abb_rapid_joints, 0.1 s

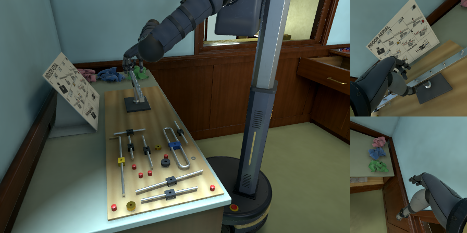R joints 15 121 -20 117 103 -40 22, 449 -442 1221, 0 0 -100, 100 0 0, 96, tips 15 -12 123, 21 106 124, 4 106 125, -13 107 122, -28 104 102. L joints 42 42 -63 118 19 -105 97, 483 214 975, 0 0 -100, -77 -64 0, 42, tips 15 -12 126, 22 -85 128, 5 -52 110, -10 -40 66, -21 -39 59. Torso joints 825. Base. Camera -166 1139 1298, 37 -80 -46, -91 -42 -1
T_ROB_R: MoveAbsJ [14.7,120.7,-19.6,116.7,102.8,-39.7,21.5], vmax, fine, tool0;
T_ROB_R: g_MoveTo 96.0;
T_ROB_R: Set_thumb [14.9,-12.0,123.1];
T_ROB_R: Set_index [21.1,105.6,124.2];
T_ROB_R: Set_middle [3.9,106.2,125.3];
T_ROB_R: Set_ring [-12.5,106.7,121.6];
T_ROB_R: Set_little [-28.1,104.4,102.2];
T_ROB_L: MoveAbsJ [41.6,41.6,-62.8,117.7,18.6,-105.4,96.9], vmax, fine, tool0;
T_ROB_L: g_MoveTo 42.2;
T_ROB_L: Set_thumb [14.9,-11.5,126.1];
T_ROB_L: Set_index [21.7,-85.0,127.7];
T_ROB_L: Set_middle [5.0,-52.4,110.4];
T_ROB_L: Set_ring [-9.8,-40.3,65.9];
T_ROB_L: Set_little [-21.3,-39.3,59.1];
Set_torso [825.2];
Set_base [0.0,0.0,0.0];

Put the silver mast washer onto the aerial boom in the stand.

T_ROB_L: g_MoveTo 70.7;
T_ROB_L: Set_thumb [14.9,12.5,123.1];
T_ROB_L: Set_index [15.8,-106.0,123.7];
T_ROB_L: Set_middle [6.0,-45.4,78.4];
T_ROB_L: Set_ring [-9.9,-40.1,65.6];
T_ROB_L: Set_little [-21.3,-39.7,59.1];
